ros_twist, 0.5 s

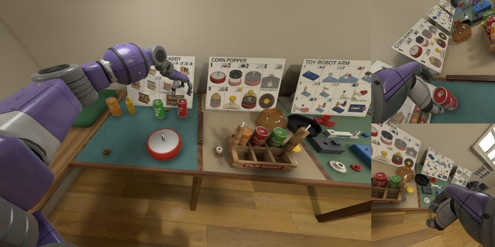R 448 -319 266, 0 0 -100, 98 -17 0, 22, tips 15 28 125, 23 65 125, 6 65 125, -10 40 66. L 653 328 145, 0 0 -100, -88 48 0, 71, tips 15 -4 124, 23 -90 125, 6 -90 126, -10 -40 66. Base. Head 29 44. Camera 174 40 481, 63 35 -69, 49 -87 0

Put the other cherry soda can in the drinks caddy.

right_twist: {linear: {x: 0.000, y: 0.000, z: 0.000}, angular: {x: 0.00, y: 0.00, z: 0.00}}
right_gripper: {position: 0.022}
right_thumb: {thumb_x: 0.000, thumb_y: 0.000, thumb_z: 0.000}
right_index: {index_x: 0.000, index_y: 0.000, index_z: 0.000}
right_middle: {middle_x: 0.000, middle_y: 0.000, middle_z: 0.000}
right_ring: {ring_x: 0.000, ring_y: 0.000, ring_z: 0.000}
left_twist: {linear: {x: 0.003, y: -0.001, z: -0.075}, angular: {x: 0.01, y: 0.01, z: 0.00}}
left_gripper: {position: 0.071}
left_thumb: {thumb_x: 0.000, thumb_y: 0.000, thumb_z: 0.000}
left_index: {index_x: 0.000, index_y: 0.000, index_z: 0.000}
left_middle: {middle_x: 0.000, middle_y: 0.000, middle_z: 0.000}
left_ring: {ring_x: 0.000, ring_y: 0.000, ring_z: 0.000}
cmd_vel: {linear: {x: 0.000, y: 0.000}, angular: {z: 0.000}}
head: {pan: 0.00, tilt: 0.00}
